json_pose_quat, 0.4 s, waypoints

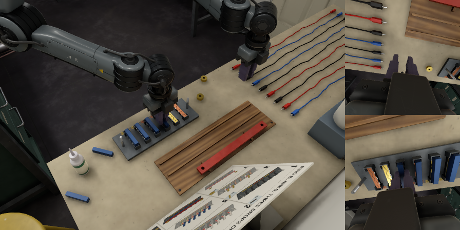R 296 25 41, 0 0 -100, 15 -99 0, 11. L 309 340 105, 0 0 -100, 15 -99 0, 22. Base. Camera 747 -177 710, -53 28 -80, 47 88 0
{"right": {"position": [0.296, 0.025, 0.041], "rotation": [0.002, -0.997, -0.076, 0.000], "gripper": 0.011}, "left": {"position": [0.309, 0.340, 0.105], "rotation": [0.000, -0.997, -0.074, -0.001], "gripper": 0.022}, "base": [0.000, 0.000, 0.000]}

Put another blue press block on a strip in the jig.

{"right": {"position": [0.296, 0.025, 0.042], "rotation": [-0.002, -0.997, -0.078, -0.003], "gripper": 0.026}, "left": {"position": [0.310, 0.340, 0.105]}}
